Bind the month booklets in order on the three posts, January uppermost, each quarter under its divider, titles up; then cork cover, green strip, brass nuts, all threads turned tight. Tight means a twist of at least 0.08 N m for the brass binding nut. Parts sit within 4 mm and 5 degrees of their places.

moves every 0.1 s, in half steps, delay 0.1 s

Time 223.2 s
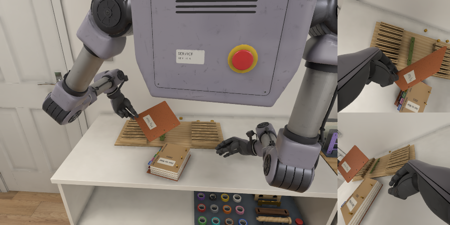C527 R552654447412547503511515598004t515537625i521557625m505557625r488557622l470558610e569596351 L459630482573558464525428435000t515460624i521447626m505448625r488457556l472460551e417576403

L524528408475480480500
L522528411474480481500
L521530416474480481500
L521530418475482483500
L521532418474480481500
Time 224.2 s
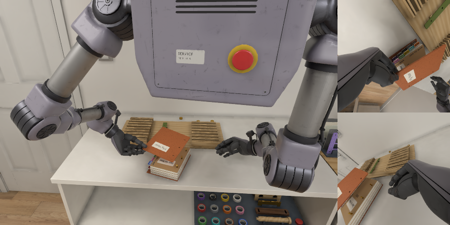C527 R552654447412547503511515598004t515537625i521557625m505557625r488557622l470558610e569596351 L471645441596515478511402483000t515460624i521447626m505448625r488457556l472460551e411572376

L502516491491494492500
L500514497
L500510500
L500504500499500501500
hold
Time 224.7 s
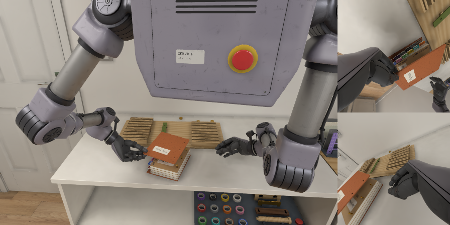C527 R552654447412547503511515598004t515537625i521557625m505557625r488557622l470558610e569596351 L471649440598510482508401489000t515460624i521447626m505448625r488457556l472460551e415575375

L500500500500500500500
L500500500
L501504499t506467483i498520490m500515492
L506512497501498499500
L510518495503498497500
L511520497
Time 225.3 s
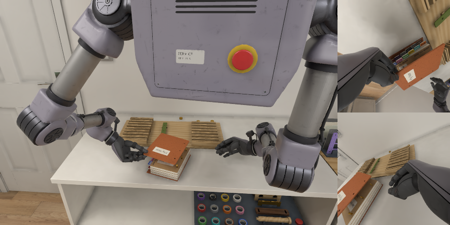C527 R552654447412547503511515598004t515537625i521557625m505557625r488557622l470558610e569596351 L472650439598510482508401488000t515460624i521447626m505448625r488457556l472460551e416575375

L508520497501498499500
L506518500
L503518500
L500516500
L500514500501500501500
